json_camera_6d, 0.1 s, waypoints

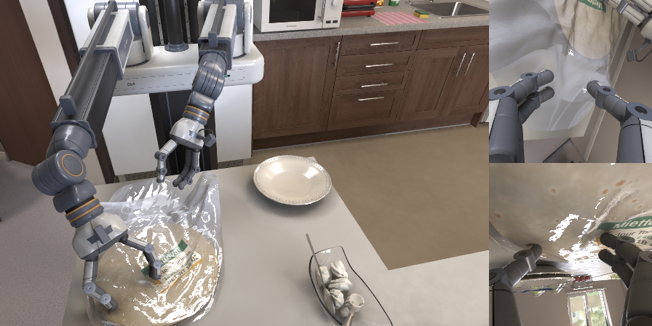R -207 229 628, 48 87 13, 72 -48 51, 70, tips 0 -44 146, 12 43 146, -12 43 147. L -174 38 803, -35 93 -4, -57 -25 -78, 40, tips 0 29 145, 12 -28 147, -12 -28 147. Camera 1496, 0 -80 -60
{"right": {"position": [-0.207, 0.229, 0.628], "rotation": [-0.501, 0.148, 0.853, 0.718, -0.478, 0.505], "gripper": 0.070, "thumb": [0.000, -0.044, 0.146], "index": [0.012, 0.043, 0.146], "middle": [-0.012, 0.043, 0.147]}, "left": {"position": [-0.174, 0.038, 0.803], "rotation": [0.744, 0.254, -0.619, -0.567, -0.251, -0.785], "gripper": 0.040, "thumb": [0.000, 0.029, 0.145], "index": [0.012, -0.028, 0.147], "middle": [-0.012, -0.028, 0.147]}}

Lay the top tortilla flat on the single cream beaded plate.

{"right": {"position": [-0.207, 0.233, 0.632], "rotation": [-0.505, 0.142, 0.852, 0.718, -0.479, 0.505], "gripper": 0.070, "thumb": [0.000, -0.045, 0.145], "index": [0.012, 0.043, 0.147], "middle": [-0.012, 0.043, 0.147]}, "left": {"position": [-0.179, 0.065, 0.810], "rotation": [0.738, 0.249, -0.628, -0.575, -0.255, -0.777], "gripper": 0.040, "thumb": [0.000, 0.029, 0.146], "index": [0.012, -0.028, 0.147], "middle": [-0.012, -0.028, 0.147]}}
